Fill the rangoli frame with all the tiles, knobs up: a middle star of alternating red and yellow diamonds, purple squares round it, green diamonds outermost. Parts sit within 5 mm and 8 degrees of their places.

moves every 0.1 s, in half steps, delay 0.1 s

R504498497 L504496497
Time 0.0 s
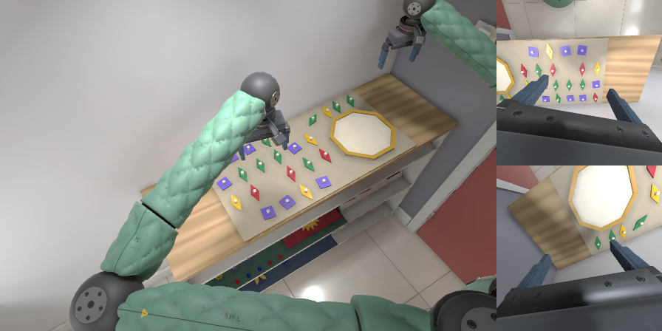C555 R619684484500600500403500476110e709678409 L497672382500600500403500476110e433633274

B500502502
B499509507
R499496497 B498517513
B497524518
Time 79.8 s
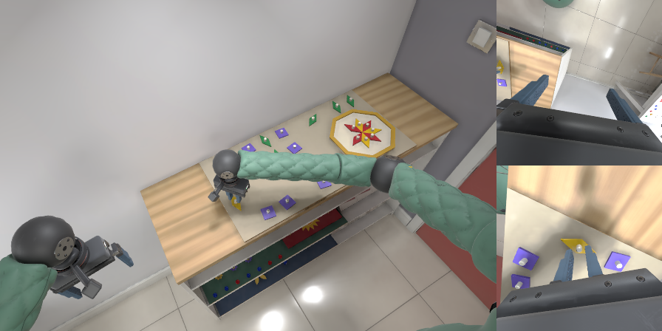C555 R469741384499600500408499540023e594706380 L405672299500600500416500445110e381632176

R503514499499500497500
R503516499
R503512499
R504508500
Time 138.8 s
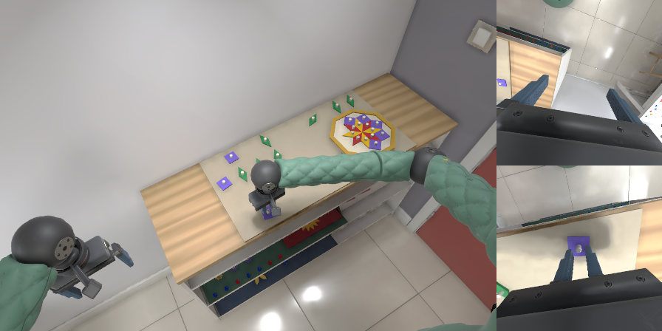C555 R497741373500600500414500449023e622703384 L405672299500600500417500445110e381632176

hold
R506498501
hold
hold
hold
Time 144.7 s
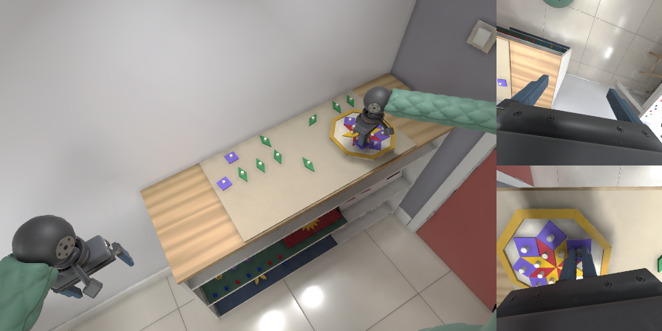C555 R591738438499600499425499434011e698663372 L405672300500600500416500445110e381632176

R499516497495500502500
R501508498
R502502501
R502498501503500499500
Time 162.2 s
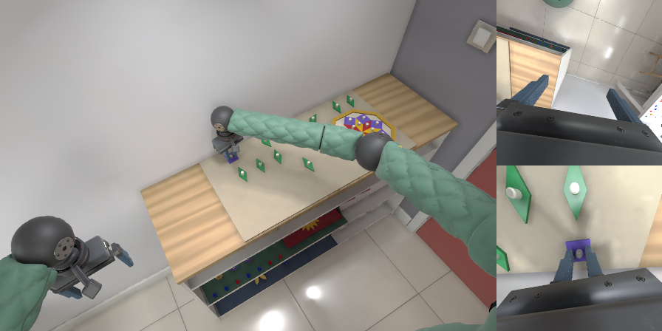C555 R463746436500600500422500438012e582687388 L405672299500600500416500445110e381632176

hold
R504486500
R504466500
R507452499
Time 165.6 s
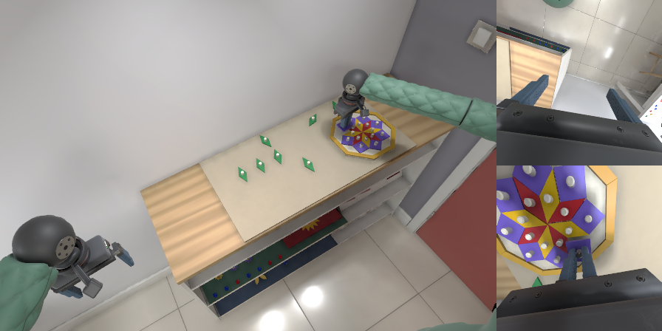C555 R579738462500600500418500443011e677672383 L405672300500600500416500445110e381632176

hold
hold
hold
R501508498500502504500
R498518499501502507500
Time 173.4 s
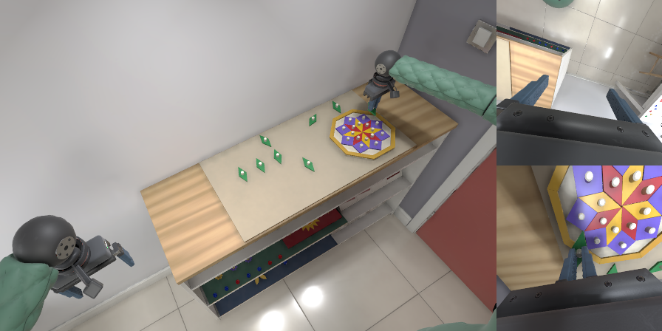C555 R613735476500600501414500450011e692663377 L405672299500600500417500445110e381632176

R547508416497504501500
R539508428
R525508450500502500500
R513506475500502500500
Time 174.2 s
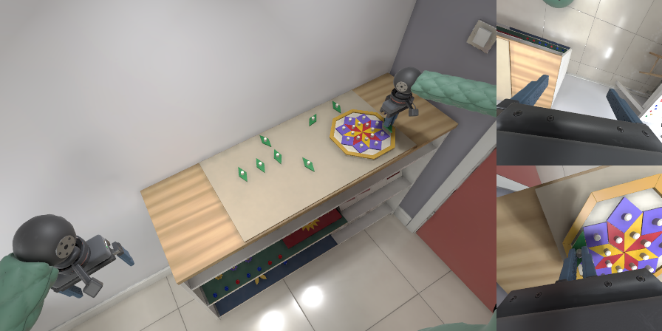C555 R622738460500600500412500452011e705656368 L405672300500600500416500445110e381632176

hold
hold
hold
hold
R499496497
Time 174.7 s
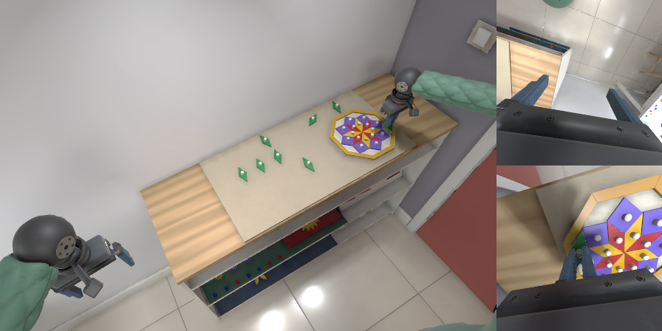C555 R622738460500600500412500452011e705656368 L405672300500600500416500445110e381632176

hold
hold
R502506496500500496500
R502516496502500492500
R499518497503500490500
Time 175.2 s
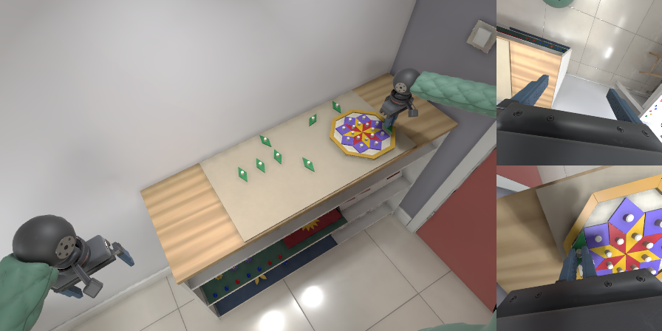C555 R622739460502600500412502452011e705656368 L405672300500600500417500445110e381632176

R501512498501500489500
R499506497502500492500
R497500496501500498500
R496496496501500503500
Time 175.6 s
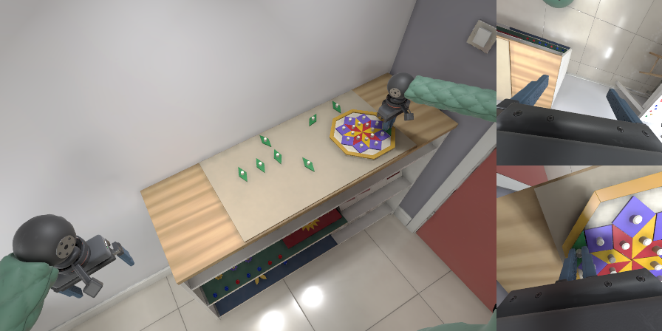C555 R622742460508600501413508452011e703659369 L405672300500600500416500445110e381632176

R497496496499500506500
R500498496498500508500
R499502497500500509500
R499502497501500507500
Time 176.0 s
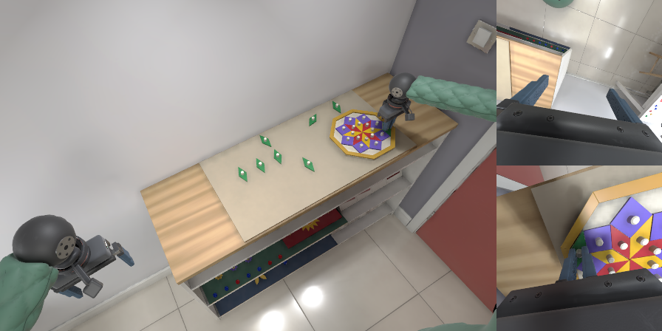C555 R622743460503600500412503452011e704658369 L405672300500600500416500445110e381632176

R501502498500500504500
hold
hold
hold
R499498497500500500512
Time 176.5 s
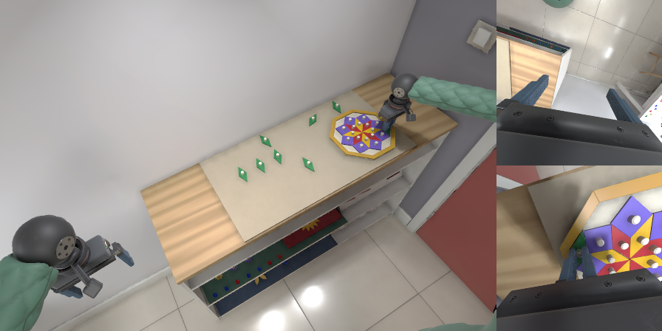C555 R621743460500600500412501452011e704658368 L405672300500600500417500445110e381632176

hold
hold
hold
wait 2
R500488496
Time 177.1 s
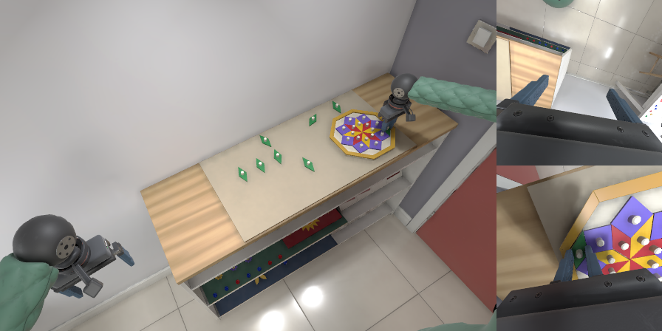C555 R621744460500600500412500452023e704658368 L405672300500600500416500445110e381632176

R500474496
R497462501
R492462507
R477468520500502500500
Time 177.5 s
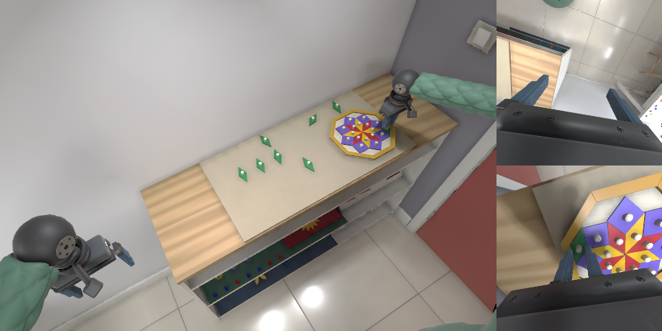C555 R621738461500600500412500452023e704657369 L405672300500600500417500445110e381632176

R453476539500506500500
R431484557500508500500
R420494570500510500500e399552559
R417496572500510500500e389546561
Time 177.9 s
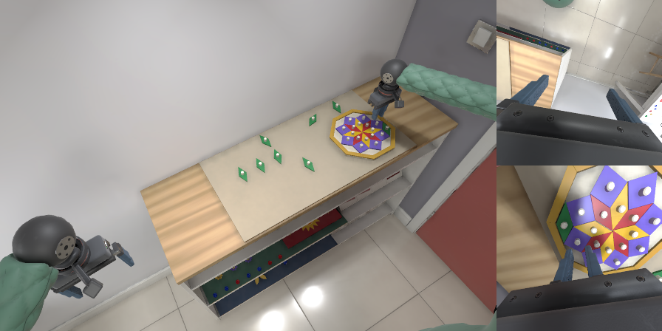C555 R610735471500600500410500456023e695663374 L405672300500600500417500445110e381632176

R417496572502510501500e384542558
R416502570502510501500e378534555
R415510571503510499500
R426516563503508499500
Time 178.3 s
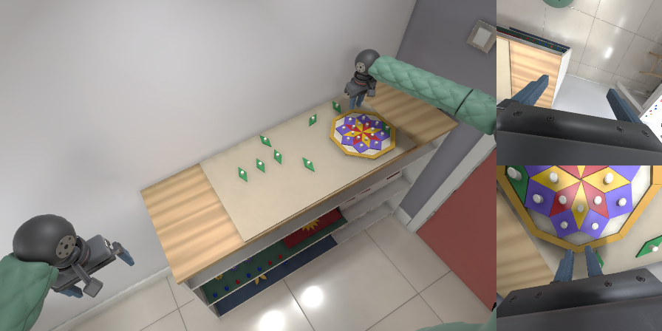C555 R591736487499600499407499463023e672671386 L405672300500600500416500445110e381632176

R437520554503506499500
R456518538501506498500
R478514518
R496506504
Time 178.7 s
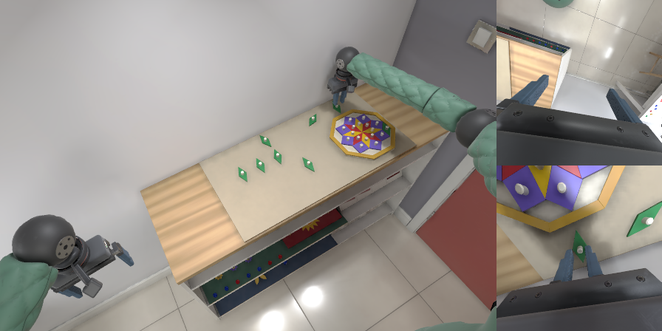C555 R578741498500600499405500468023e651674393 L405672300500600500416500445110e381632176

R503500499
R501498498502500501500
R501498498
hold
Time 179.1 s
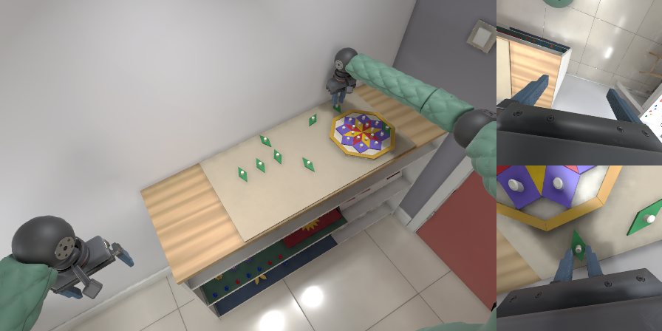C555 R578741498500600500405500468023e650675393 L405672299500600500417500445110e381632175

hold
hold
R503498499
hold
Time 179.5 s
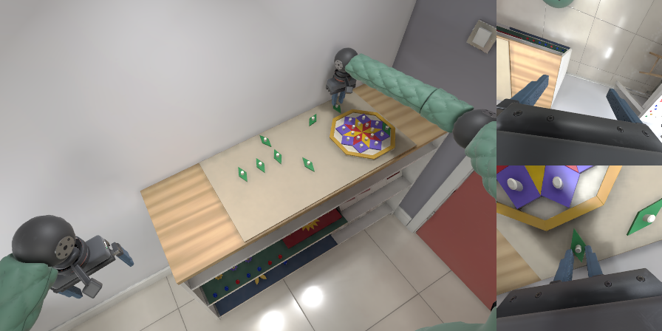C555 R578741498500600500405500468023e650675393 L405672300500600500417500445110e381632176

hold
hold
R501506498
R501514498
R502516496
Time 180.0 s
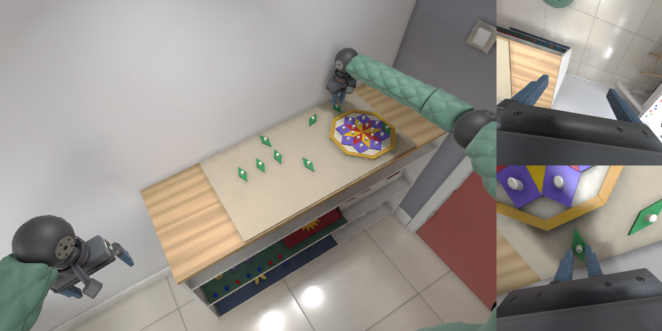C555 R578742499500600500405500468023e649675393 L405672299500600500416500445110e381632176

R502512496
R501506498
R501502498
hold
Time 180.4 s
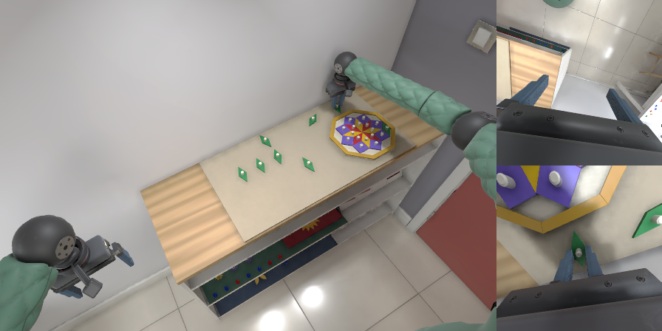C555 R578746499500600500405500468023e649676393 L405672300500600500416500445110e381632176

hold
hold
R502496496500500500477
hold
hold
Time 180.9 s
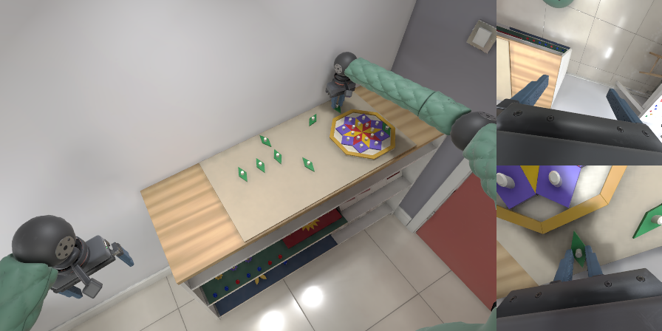C555 R578746498500600500405500468011e649677393 L405672300500600500417500445110e381632176

hold
R501498498
hold
R501486498
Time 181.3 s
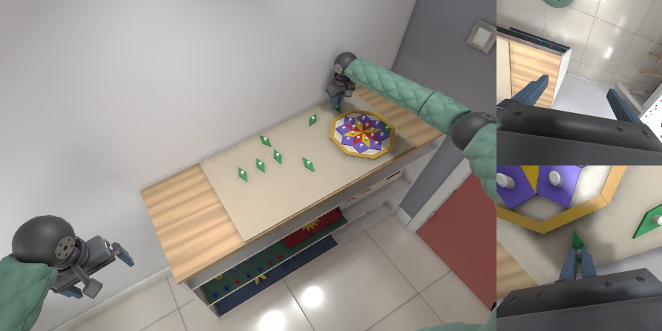C555 R578746498500600500405500468011e649677393 L405672299500600500416500445110e381632176

R501468498
R504454496502498501500
R511452492500496500500
R527458482500488500500
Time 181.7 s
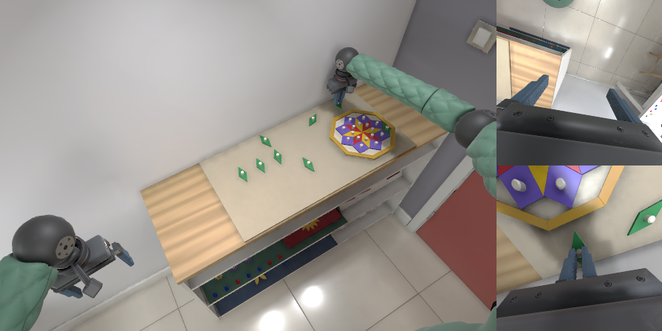C555 R579739498500600500406500467011e651675393 L405672300500600500416500445110e381632176

R549470469500476500500
R567482455499468502500e565486481
R580494448499462502500e575484475
R582500447500458500500e575484471
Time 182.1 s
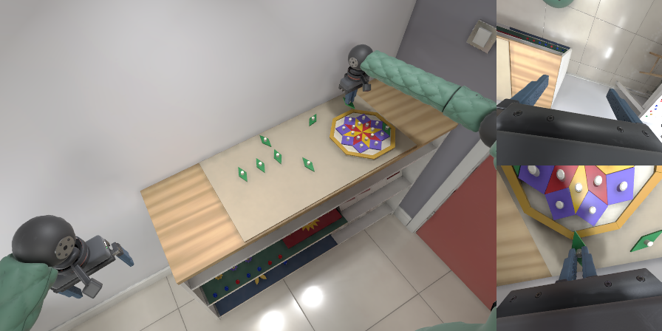C555 R590734491500600501414500449011e665671389 L405672299500600500416500445110e381632176

R587506443498458499500
R575508448497462501500
R564510456499466502500
R542508470500478500500
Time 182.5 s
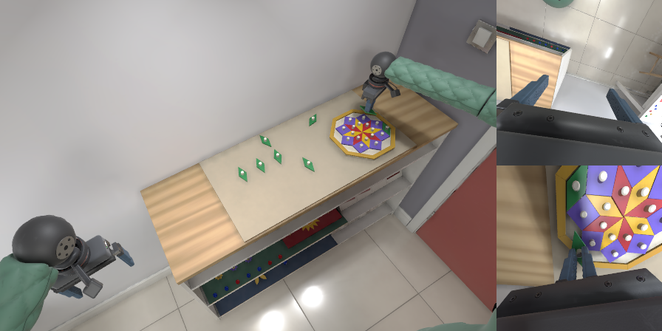C555 R608736480500600500433500425011e684666381 L405672299500600500417500445110e381632176

R524504483498490499500
R505502494500496500500
R502500496
hold
